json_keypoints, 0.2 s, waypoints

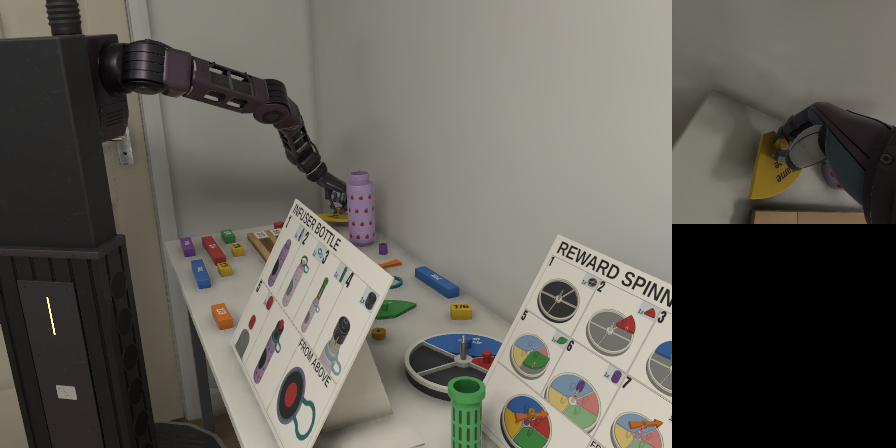R 531 -449 46, 0 0 -100, 24 -97 0, 5, tips 12 31 104, 20 50 105, 5 48 104, -8 34 48, -18 34 44. Base. Camera -1237 -886 596, 92 23 -31, 23 -97 -5
{"arm": {"points": [530.8, -448.1, 166.2, 527.9, -436.4, 46.2, 533.8, -460.9, 46.3], "thumb": [12.2, 30.9, 103.9], "index": [19.9, 49.8, 105.4], "middle": [4.7, 47.5, 104.4], "ring": [-8.2, 34.2, 48.3], "little": [-18.0, 33.7, 44.0]}, "base": [0.0, 0.0, 0.000]}

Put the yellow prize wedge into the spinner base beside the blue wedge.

{"arm": {"points": [527.3, -441.1, 178.5, 524.9, -431.9, 58.5, 529.7, -451.3, 58.6], "thumb": [13.3, 37.2, 101.9], "index": [18.9, 45.0, 103.7], "middle": [4.7, 46.1, 104.0], "ring": [-8.3, 34.4, 47.9], "little": [-17.8, 33.8, 43.9]}}
